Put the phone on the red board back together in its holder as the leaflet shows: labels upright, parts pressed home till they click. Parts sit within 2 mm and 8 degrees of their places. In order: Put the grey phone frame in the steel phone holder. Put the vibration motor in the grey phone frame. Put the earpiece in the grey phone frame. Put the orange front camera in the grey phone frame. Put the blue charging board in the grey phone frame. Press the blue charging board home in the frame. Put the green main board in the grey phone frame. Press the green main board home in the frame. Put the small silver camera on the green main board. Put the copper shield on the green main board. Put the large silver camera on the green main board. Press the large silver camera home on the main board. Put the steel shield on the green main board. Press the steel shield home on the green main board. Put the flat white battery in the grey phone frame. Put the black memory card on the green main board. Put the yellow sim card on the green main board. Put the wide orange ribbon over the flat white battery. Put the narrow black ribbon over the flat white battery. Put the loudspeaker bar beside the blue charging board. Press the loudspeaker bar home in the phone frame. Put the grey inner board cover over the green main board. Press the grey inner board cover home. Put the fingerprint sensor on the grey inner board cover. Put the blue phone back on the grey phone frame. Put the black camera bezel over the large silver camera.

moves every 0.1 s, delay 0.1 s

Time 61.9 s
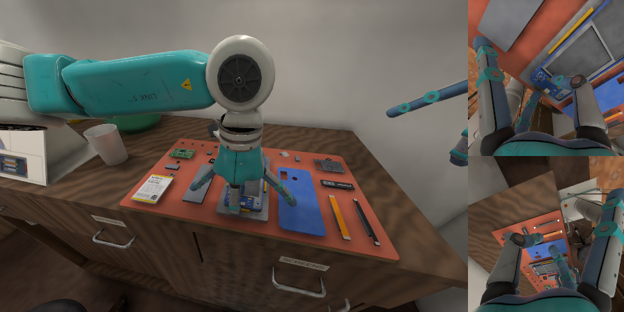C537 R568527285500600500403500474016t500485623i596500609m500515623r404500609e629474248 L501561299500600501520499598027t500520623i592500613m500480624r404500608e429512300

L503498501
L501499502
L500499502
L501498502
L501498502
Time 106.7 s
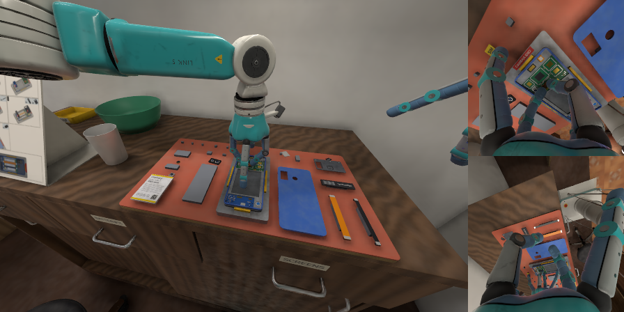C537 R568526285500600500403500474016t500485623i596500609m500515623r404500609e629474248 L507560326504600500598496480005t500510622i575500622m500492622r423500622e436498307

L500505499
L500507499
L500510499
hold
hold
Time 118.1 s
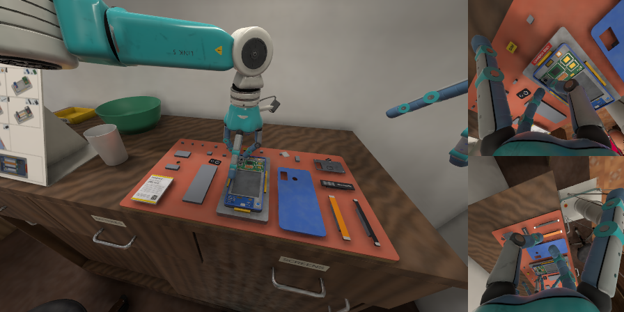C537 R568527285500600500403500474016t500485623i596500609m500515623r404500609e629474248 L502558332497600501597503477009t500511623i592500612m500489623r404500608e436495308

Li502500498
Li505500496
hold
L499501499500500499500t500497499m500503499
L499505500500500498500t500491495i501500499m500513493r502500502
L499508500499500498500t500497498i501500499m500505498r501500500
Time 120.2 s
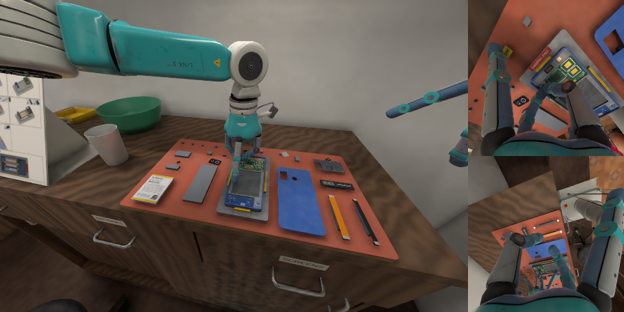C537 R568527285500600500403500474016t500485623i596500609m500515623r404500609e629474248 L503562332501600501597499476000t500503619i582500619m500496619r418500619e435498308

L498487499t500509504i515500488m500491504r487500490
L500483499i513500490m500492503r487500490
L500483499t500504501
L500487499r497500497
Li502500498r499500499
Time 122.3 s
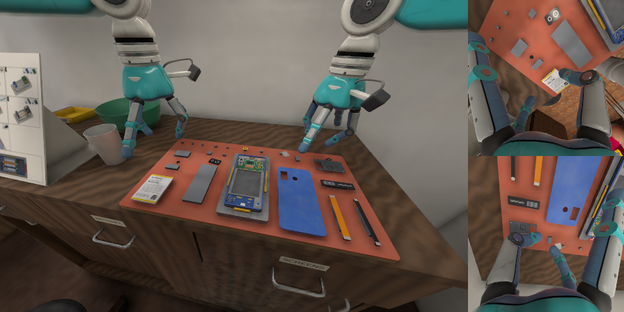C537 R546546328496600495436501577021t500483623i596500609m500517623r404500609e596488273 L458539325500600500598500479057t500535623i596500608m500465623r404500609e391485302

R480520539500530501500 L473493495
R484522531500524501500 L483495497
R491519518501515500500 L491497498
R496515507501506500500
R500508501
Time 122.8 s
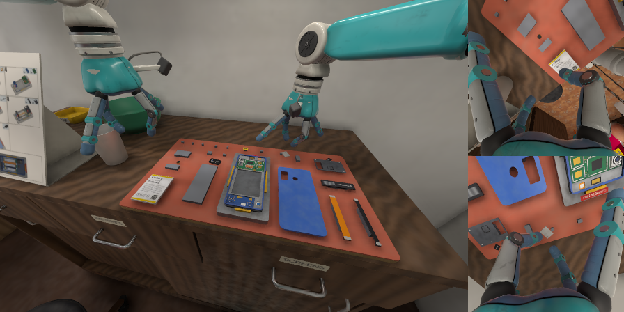C537 R538557344494600497475501597021t500483623i596500609m500517623r404500609e569491279 L447537323500600500598500480057t500535623i596500608m500465623r404500609e380480295

R500502500501500500500 L501499499
hold
hold
R500498499
hold
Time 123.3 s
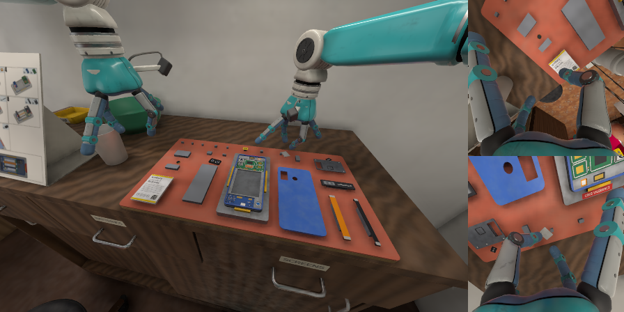C537 R538559345494600498475501597021t500483623i596500609m500517623r404500609e567492279 L447537323500600500598500480057t500535623i596500608m500465623r404500609e380481296

hold
hold
R500509500
R500519501501500501500
R499519500
R500513499
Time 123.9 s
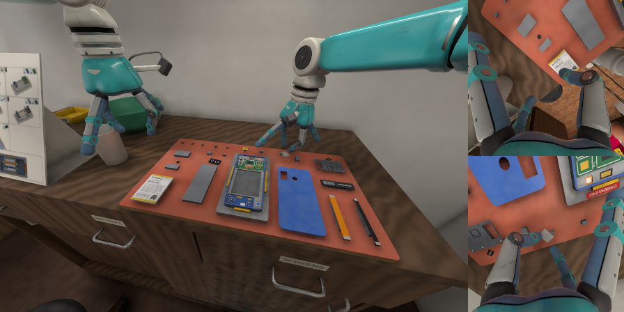C537 R538563345493600498475500597021t500483623i596500609m500517623r404500609e564493279 L447537323500600500598500480057t500535623i596500608m500465623r404500609e380481296

R500506499
hold
hold
R500499500
hold
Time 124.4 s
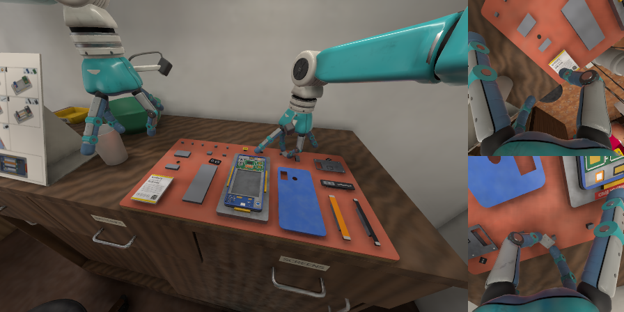C537 R538567345493600499475500597021t500483623i596500609m500517623r404500609e561494278 L447537323500600500598500480057t500535623i596500608m500465623r404500609e380481296

Rm500501500
Rt500504500m500496500
Rt500505500m500495500
Rt500505500
Rt500506500m500495500
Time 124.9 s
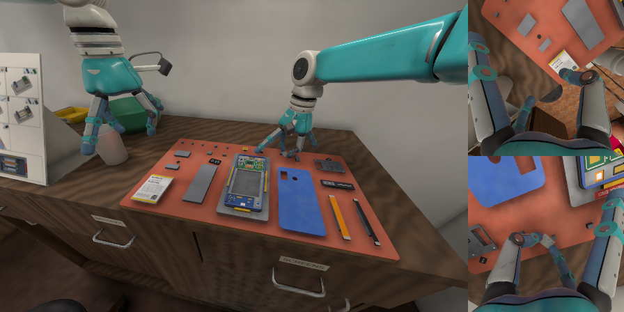C537 R538566345493600498475500597017t500485623i596500609m500515623r404500609e560494278 L447537323500600500598500480057t500535623i596500608m500465623r404500609e380481296

hold
Rt500505497i499500501m500493496r501500501
Rt500508495i496500503m500487493r504500503
Rt500511493i495500504m500483490r505500504
Ri495500504m500483490r505500504
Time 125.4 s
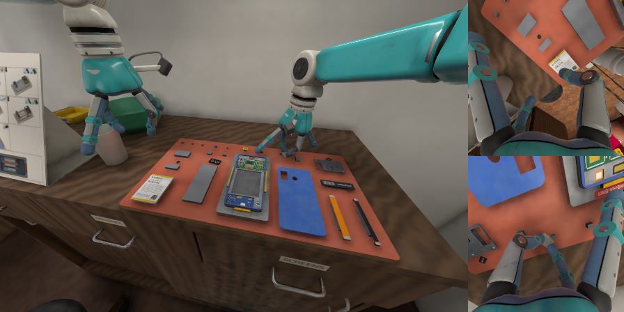C537 R538566345493600499475500597011t500488623i594500611m500512623r406500611e560494278 L447537323500600500598500480057t500535623i596500608m500465623r404500609e380481296

Ri495500504r505500504
Ri495500504r505500504
Ri494500504r506500504
Ri494500504r506500504
R500499499i494500504r506500504
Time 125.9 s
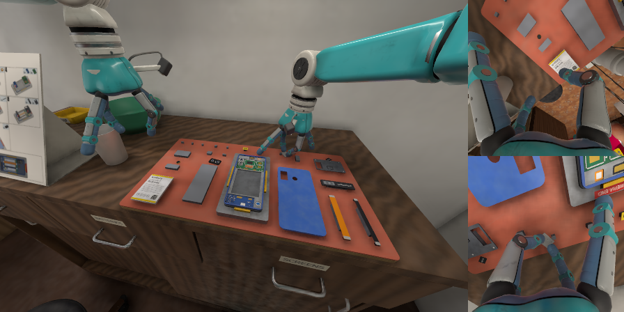C537 R538566345493600499475499597011t500488623i587500616m500512623r413500616e560494278 L447537323500600500598500480057t500535623i596500608m500465623r404500609e380481296

R500497499i494500503r506500503
R500494499
R500491499500499500500
R498487498500497500500i496500502r504500502
R491483495500491499500
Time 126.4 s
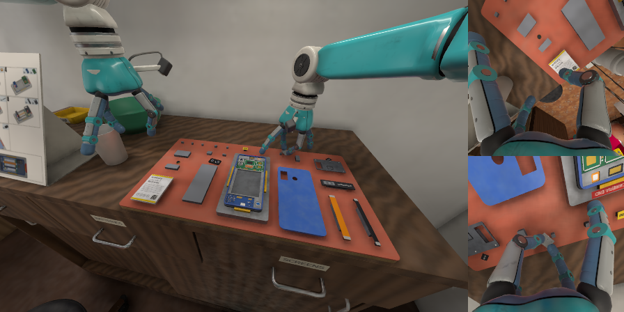C537 R538565345493600499474500597011t500488623i579500620m500512623r421500620e562494279 L447537323500600500598500480057t500535623i596500608m500465623r404500609e380480296

R484481491500483499500
R474483485501472498500e507494501
R466486480502463498500e501495503
R461491478502458498500e494497501
R460495477502457498500
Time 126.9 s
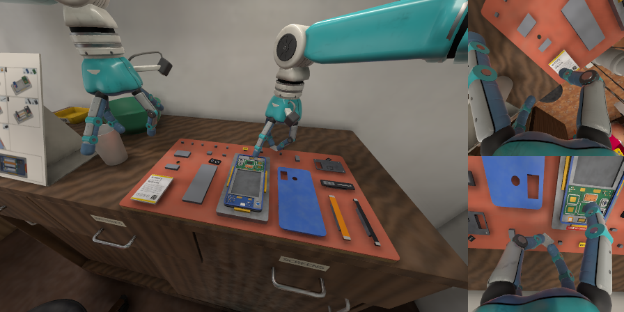C537 R525557338497600498432500573011t500488623i576500622m500512623r424500622e566491279 L447537323500600500598500480057t500535623i596500608m500465623r404500609e380481296

R464499479502461499500
R469502482501467499500
R479506488501477500500
R489507493501488500500
R496505496500495500500
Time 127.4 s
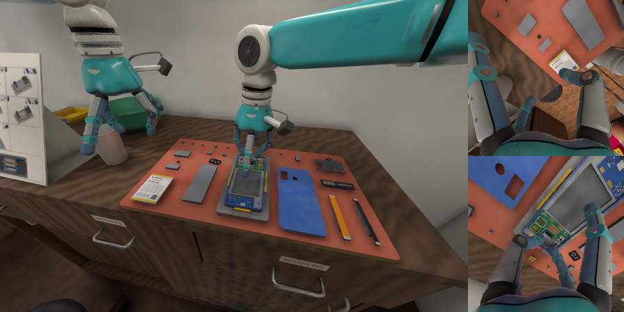C537 R510558330500600500403500525011t500488623i576500622m500512623r424500622e560492279 L447537323500600500598500480057t500535623i596500608m500465623r404500609e380481296

R498501498500499500500
hold
hold
hold
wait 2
R501500500
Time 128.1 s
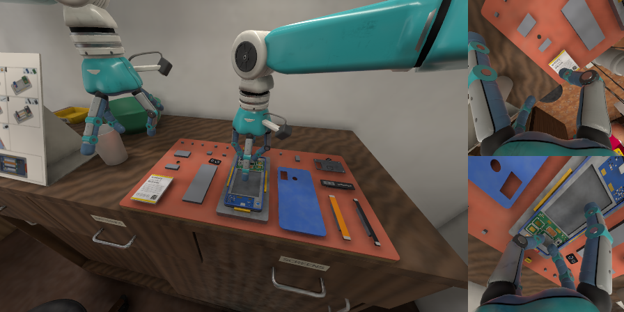C537 R509559329500600500402500521011t500488623i576500622m500512623r424500622e559493279 L447537323500600500598500480057t500535623i596500608m500465623r404500609e380481296

R501502501500500501500
R501503501
R500503500
hold
R500500498
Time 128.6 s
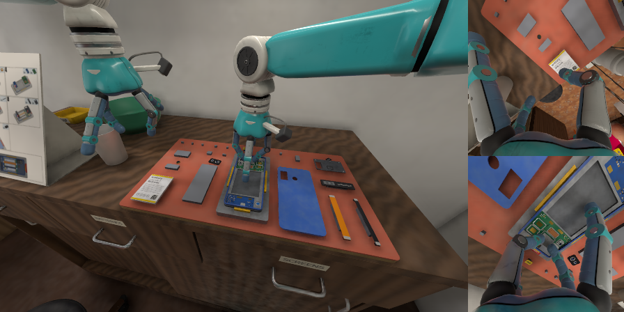C537 R509561330499600500402499521011t500488623i576500622m500512623r424500622e558494278 L447537323500600500598500480057t500535623i596500608m500465623r404500609e380481296

R500499499
hold
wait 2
Rt500510494i501500499m500485491r499500499
Rt500505497i509500495m500492495r490500495
Rt500498499i515500491m500500499r485500491
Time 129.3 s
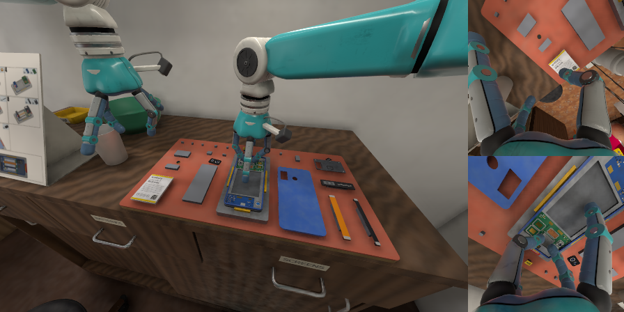C537 R509562330499600500402499521011t500488623i576500622m500512623r424500622e558494278 L447537323500600500598500480057t500535623i596500608m500465623r404500609e380481296

Rt500496500i515500491m500504500r485500490
Ri511500492r488500491
Ri508500494
hold
hold
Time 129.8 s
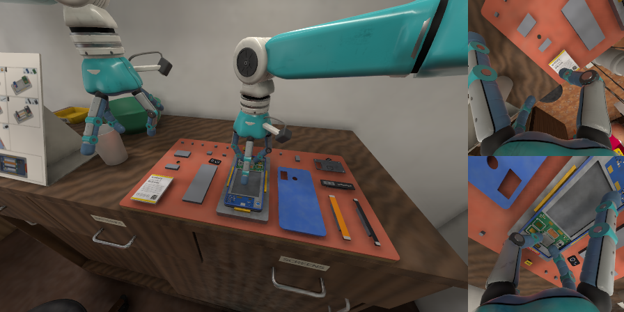C537 R509561330499600500402499521018t500484623i593500612m500515623r405500610e558494278 L447537323500600500598500480057t500535623i596500608m500465623r404500609e380481296

R500497499
R500494499i502500498
R500492499
R500492499
R500493499i502500498
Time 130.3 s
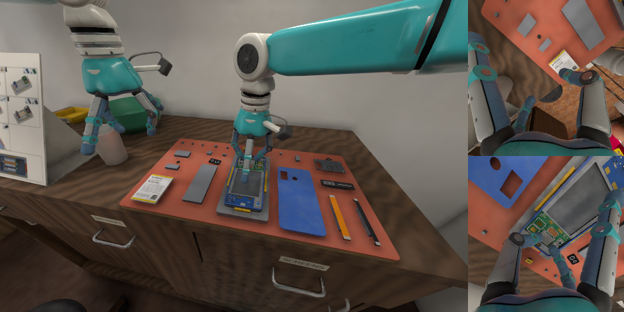C537 R509560330499600500402499521018t500484623i595500610m500516623r404500609e559493279 L447537323500600500598500480057t500535623i596500608m500465623r404500609e380481296

hold
hold
hold
R500501499t500505500i502500498m500495500
R500502499
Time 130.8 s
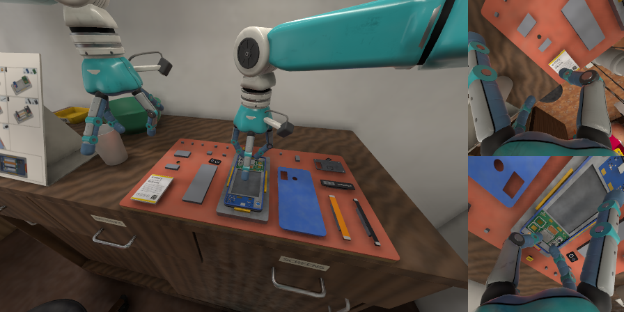C537 R510558330499600500402499521018t500484623i595500610m500516623r404500609e560493279 L447537323500600500598500480057t500535623i596500608m500465623r404500609e380481296

R500502499t500505500m500495500
R500502499t500502499i502500498m500496498
R500502499500500499500t500509495i500500499m500486492r501500501
R500502499t500504498i502500498m500494497r500500499
R499503499t500510495i500500499m500486492r502500502
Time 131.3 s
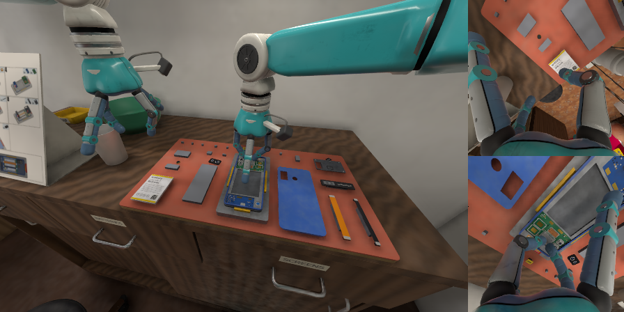C537 R510560330500600499402500521000t500493621i593500611m500505620r404500609e559493279 L447537323500600500598500480057t500535623i596500608m500465623r404500609e380481296

R500506499t500509495i497500502m500487492r506500505
R500509499t500503499i492500506m500496499r508500506
R500509499t500497502i506500495m500506504r497500497
R500509499t500497501i508500493m500503501r495500496
Rt500503498i507500495m500494496r498500498
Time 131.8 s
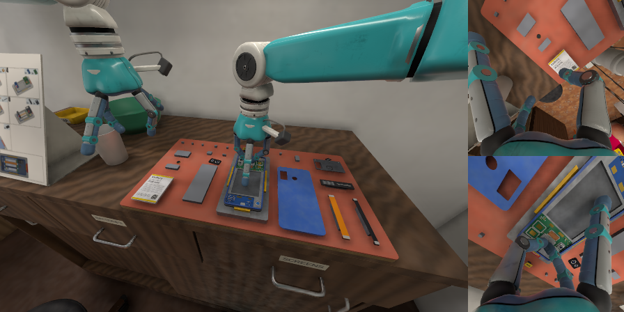C537 R510563330500600500402500521000t500495620i589500614m500504620r409500613e557495279 L447537323500600500598500480057t500535623i596500608m500465623r404500609e380481296

Rt500509495i499500500m500486491r504500503
Rt500515491i495500504m500479484
Ri495500504m500478483r505500504
Rt500515491i495500504r506500504
Ri494500504r506500504
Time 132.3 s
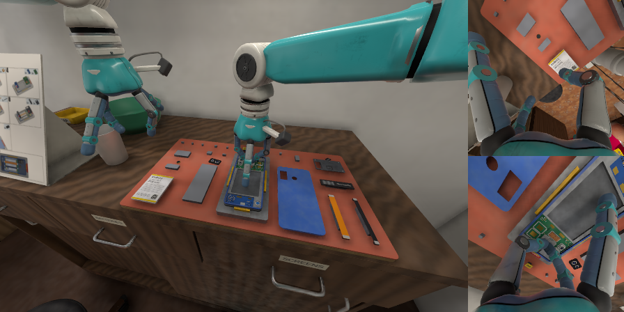C537 R510563330500600500402500521000t500496619i589500614m500503619r412500615e557495279 L447537323500600500598500480057t500535623i596500608m500465623r404500609e380481296

Ri494500504r506500504
R498506500r505500503
R498501500t500509494i501500499m500484489r499500499
R498495500t500499501i508500494m500498499r491500494
R499489500t500492503i512500491m500508503r489500492
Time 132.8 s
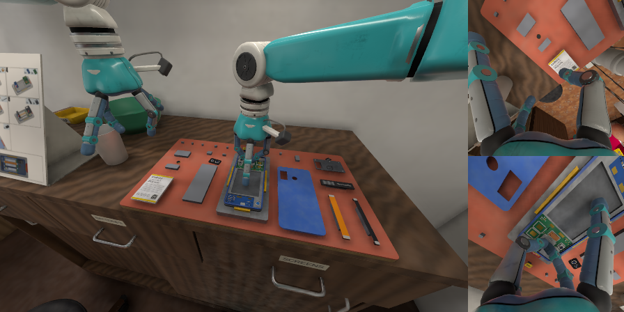C537 R510563330500600500402500521000t500496620i584500618m500504619r417500618e557495278 L447537323500600500598500480057t500535623i596500608m500465623r404500609e380481296

R500483499t500492503i511500492m500509504r490500492
R500482499r493500494
R500485499e505490503
R500491499
hold
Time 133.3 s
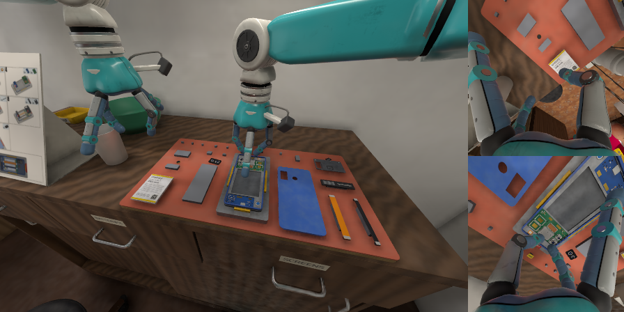C537 R510556330500600500402500521011t500487623i596500609m500512623r405500609e560491280 L447537323500600500598500480057t500535623i596500608m500465623r404500609e380480296

R500498499
hold
hold
R503492497501501500500 L501507496
R509486494501502500500 L503516492
R519484488500504500500 L507524482
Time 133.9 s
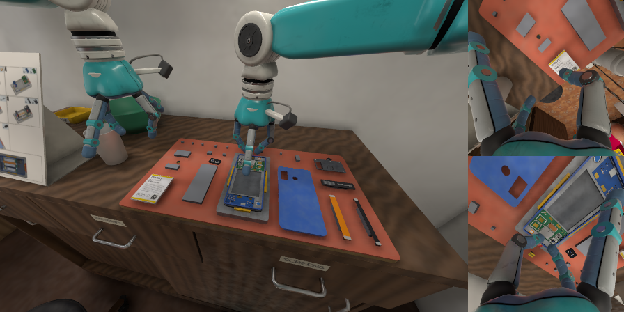C537 R511553329500600500402500522012t500487623i596500609m500512623r404500609e562490280 L447539322500600500598500480057t500535623i596500608m500465623r404500609e380481296

R529484482500507500500 L510529474
R536484478500509500500 L511531472501500500500
R539485475500509500500 L510529477
R541485474500509501500 L506523485
R541487474499509500500 L502515494
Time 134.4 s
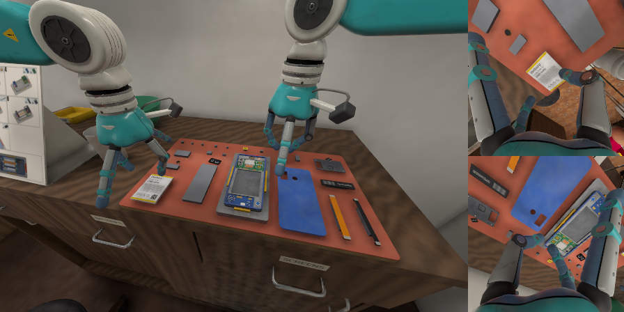C537 R528546318500600501406500535012t500487623i596500609m500512623r404500609e584489278 L452555311500600501598500480057t500535623i596500608m500465623r404500609e382491295

R541487474499510500500e544493482 L500507498
R540487474499510500500
R541488474500509500500 L500499499
R541489474500509500500
R535490478499508500500
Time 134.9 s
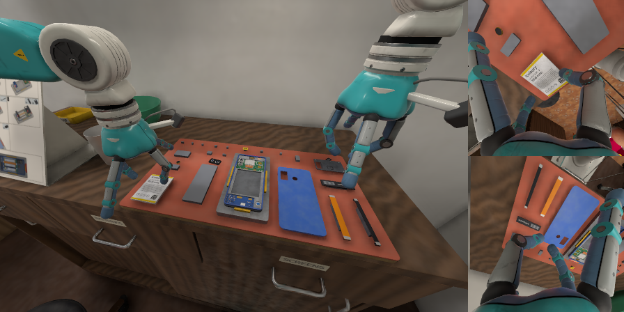C537 R548540306500600501413499550012t500487623i596500609m500512623r404500609e609486266 L452558310500600501598500480057t500535623i596500608m500465623r404500609e383494294

R528492482499507500500
R520493487500505500500
R514495491500503500500
R507497495
hold
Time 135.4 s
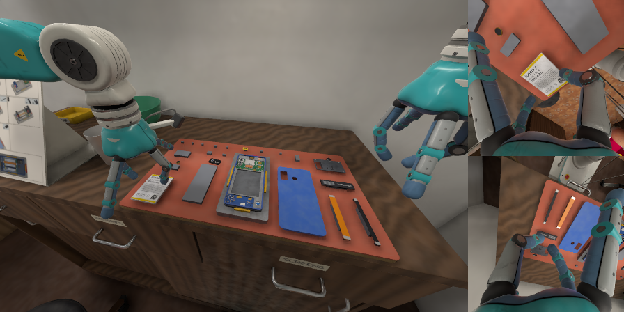C537 R562537297499600500420499559012t500487623i596500609m500512623r404500609e621483256 L452558310500600501598500480057t500535623i596500608m500465623r404500609e383494294

hold
L499507499
L499514499
L500514499
L500510500
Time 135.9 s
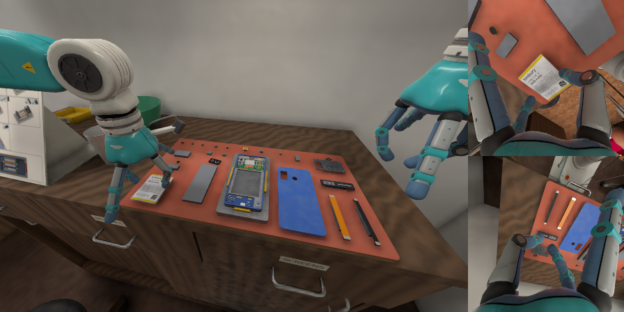C537 R563536297499600500420499559012t500487623i596500609m500512623r404500609e622483255 L452562310500600501598500480057t500535623i596500608m500465623r404500609e383495294

hold
L500500499
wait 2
Lt500492500m500508500
Lt500499500m500502500
Lt500494499i498500502m500509498r502500502
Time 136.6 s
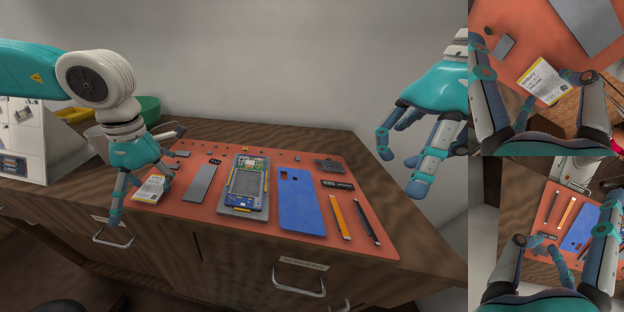C537 R563536297499600500420499559012t500487623i596500609m500512623r404500609e622483256 L452564311500600501598500480054t500534623i596500608m500466623r404500609e383497293

Li495500504r505500504
Lt500494498m500508498r505500504
Lt500494498i496500503m500508498r505500504
Lt500495499i495500504m500509498r505500504
Lt500494498i495500504m500511497r505500504
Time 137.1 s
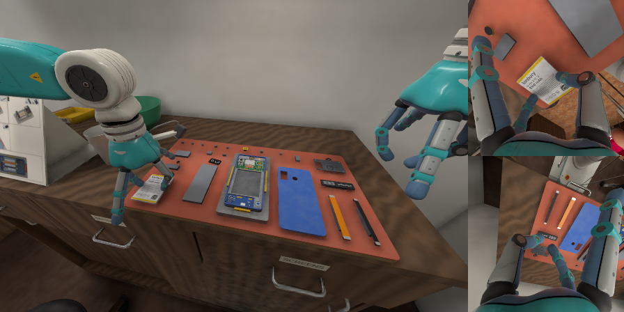C537 R563536297499600500420499559012t500487623i596500609m500512623r404500609e622483256 L452564311500600501598500480044t500529622i591500612m500471622r409500612e383497293

Lt500493498i494500504m500512497r505500503
L500498499t500492498m500513496
L500496499t500491497i496500502m500514495r503500502
L501493500t500490496i495500503m500516494r505500503
L503489500t500488496i494500503m500517494r506500503
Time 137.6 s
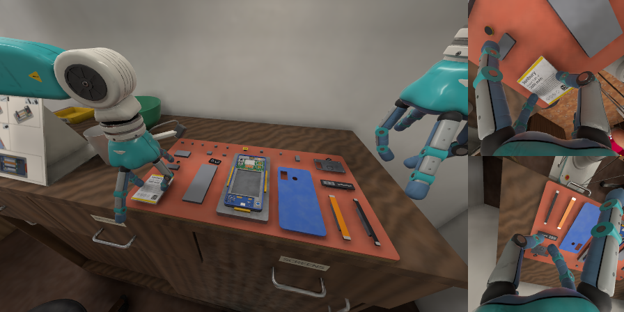C537 R563536297499600500420499559012t500487623i596500609m500512623r404500609e622483255 L452564310500600501598500480044t500529623i584500617m500472622r415500617e383497293

L510487499
L519486500i495500502m500518493r505500502
L532487501
L544489501
L551492501i498500501r502500501
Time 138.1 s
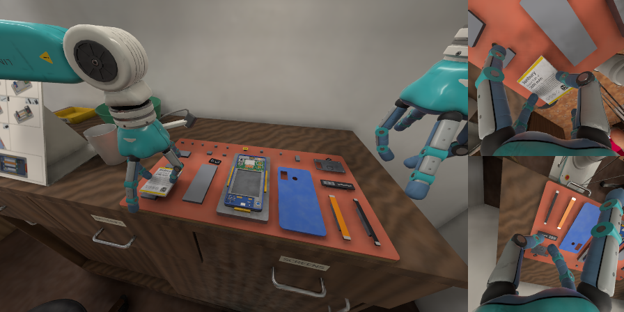C537 R563536297500600500420500559012t500487623i596500609m500512623r404500609e622483256 L461558311500600501598500480044t500529623i577500621m500472623r422500620e390496298

L553494502
L554496501
L554497501
L551499501
L544502501
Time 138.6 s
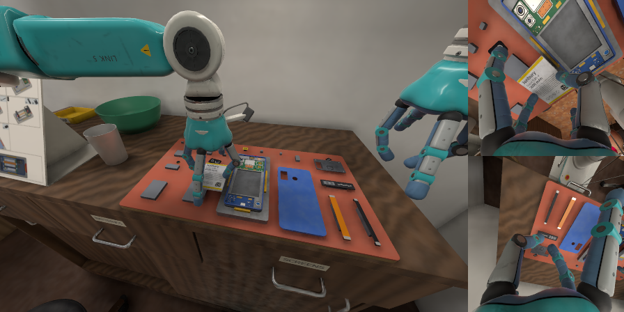C537 R563536297500600500420500559012t500487623i596500609m500512623r404500609e622483255 L489556312500600500598500480044t500529623i575500622m500472623r424500621e418500306

L533505500500501499500
L519507500
L509505500
L503502499501500500500
hold
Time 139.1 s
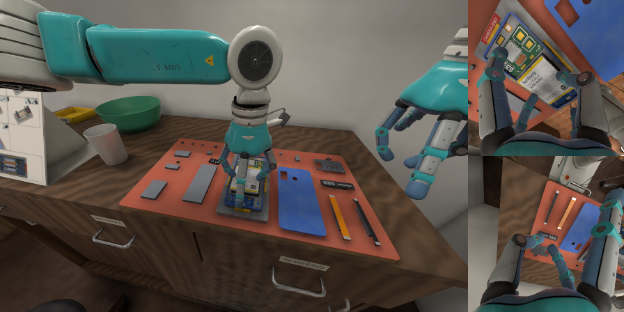C537 R563536297500600500420500559012t500487623i596500609m500512623r404500609e622483255 L505559313500600500598500479044t500529623i575500622m500472623r424500621e433502306

hold
hold
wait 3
L499499499
L499501500
L499502500500499500500
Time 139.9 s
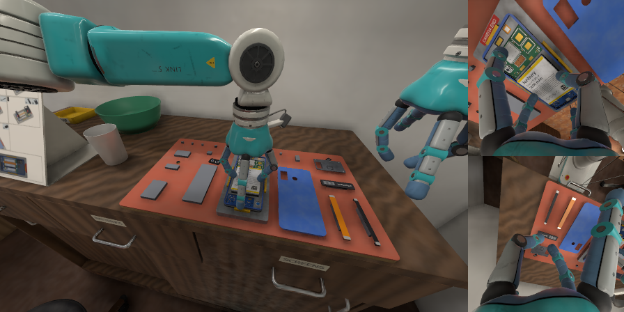C537 R563536297499600500420499559012t500487623i596500609m500512623r404500609e622483255 L505559313500600501598500479044t500529623i575500622m500472623r424500621e433502306

L500503499
L500503499
L500503499
L500503499
L499505499
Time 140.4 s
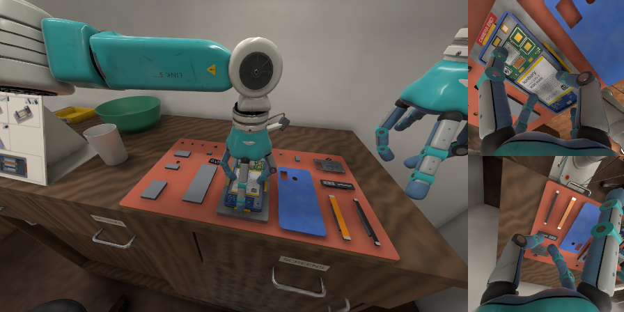C537 R563536297499600500420499559012t500487623i596500609m500512623r404500609e622483255 L505561313500600501598500480044t500529623i575500622m500472623r424500621e433503306

L499508499
L499511499
L499511499
hold
hold
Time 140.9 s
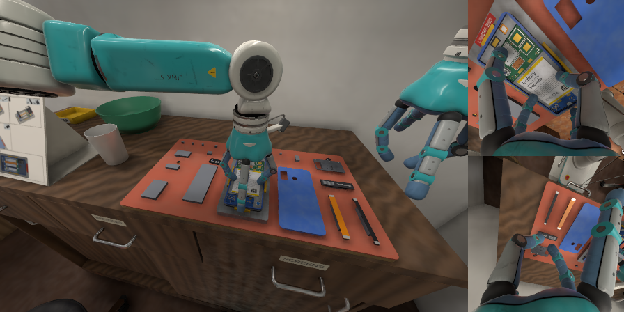C537 R563537297500600500420499559012t500487623i596500609m500512623r404500609e622483256 L505562313500600501598500480044t500528622i575500622m500471622r424500621e433503306

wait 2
L499505500t500490497i502500499m500516495r498500500
L499500500t500496498i510500495m500508498r490500495
L499499500t500503501i513500493m500498501r488500493
Lt500505501i516500490m500495501r487500491
L499497499t500506501i513500491m500494501r488500491
L499495499t500506501m500493501r491500493
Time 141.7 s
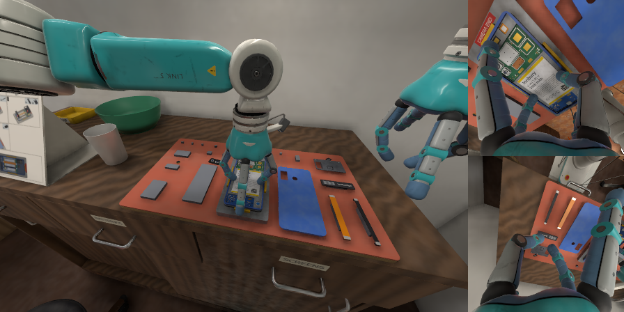C537 R562536297499600500419499559012t500487623i596500609m500512623r404500609e622483255 L505562313500600501598500480045t500530622i588500615m500471622r413500615e433503306

L499492500m500493501
L500488500t500501500m500497501
L500487499t500499500m500500501
L500488498m500502500
L500492499
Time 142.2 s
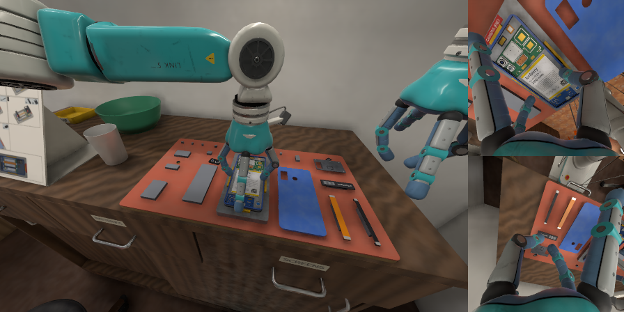C537 R563536297499600500420499559012t500487623i596500609m500512623r404500609e622483255 L505558313500600501598500480057t500535623i596500609m500464623r405500609e433501307

hold
hold
hold
Rt500497501m500503501
Rt500483505m500518505
Rt500462505m500539505
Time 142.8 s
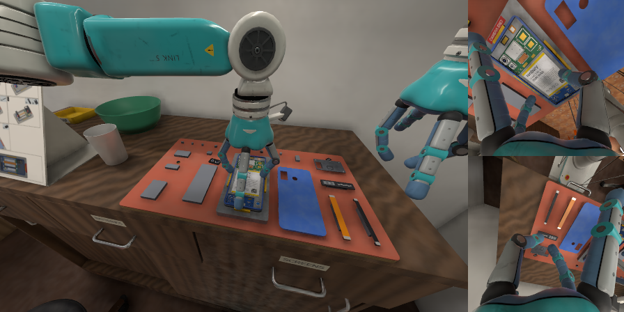C537 R563536297499600500420499559015t500485624i596500609m500514624r404500609e622483255 L505556313500600501598500480055t500534623i596500609m500466623r404500609e433500307

Rt500453500m500551500
Rt500458495m500544495
hold
hold
hold
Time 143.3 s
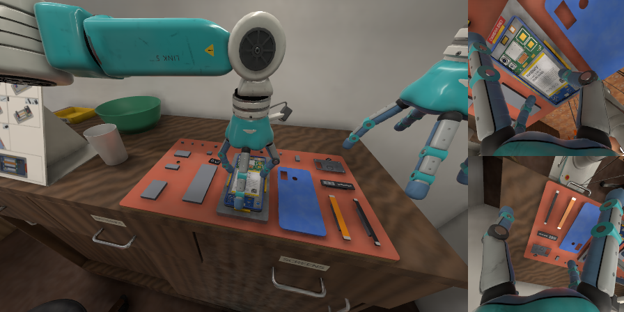C537 R563536297499600500420499559126t500429624i596500609m500569624r404500609e622483255 L505556313500600501598500480055t500534623i596500609m500466623r404500609e433500307

hold
hold
R500501499t500509500m500492500 L495492499500504500500
R500503500t500512500m500488500 L489485501500509500500
R500504501t500511500m500489500 L478482504500518500500
